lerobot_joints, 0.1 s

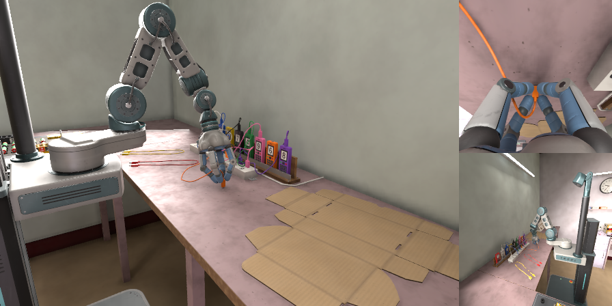R joints -15 23 18 140 24 17 28, 466 -125 38, 0 -39 -92, 71 -65 28, 17, tips 0 -17 158, 17 0 157, 0 18 158, -18 0 158. Torso joints 574. Base. Camera -42 -921 416, 54 79 -30, 83 -56 1
{"j1.pos": -15.1, "j2.pos": 23.5, "j3.pos": 17.6, "j4.pos": 140.4, "j5.pos": 23.7, "j6.pos": 16.7, "j7.pos": 28.4, "grip.pos": 10, "thumb_x.pos": 0.0, "thumb_y.pos": -17.3, "thumb_z.pos": 157.5, "index_x.pos": 16.9, "index_y.pos": 0.0, "index_z.pos": 157.2, "middle_x.pos": 0.0, "middle_y.pos": 18.3, "middle_z.pos": 157.7, "ring_x.pos": -18.3, "ring_y.pos": 0.0, "ring_z.pos": 157.5, "t1.pos": 574.0, "forward.pos": 0.0, "left.pos": 0.0, "turn_left.pos": 0.0}

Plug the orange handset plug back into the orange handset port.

{"j1.pos": -19.1, "j2.pos": 22.2, "j3.pos": 21.5, "j4.pos": 140.4, "j5.pos": 29.7, "j6.pos": 13.9, "j7.pos": 32.7, "grip.pos": 9, "thumb_x.pos": 0.0, "thumb_y.pos": -17.4, "thumb_z.pos": 157.5, "index_x.pos": 17.0, "index_y.pos": 0.0, "index_z.pos": 157.2, "middle_x.pos": 0.0, "middle_y.pos": 16.4, "middle_z.pos": 157.5, "ring_x.pos": -17.2, "ring_y.pos": 0.0, "ring_z.pos": 157.6, "t1.pos": 573.9, "forward.pos": 0.0, "left.pos": 0.0, "turn_left.pos": 0.0}
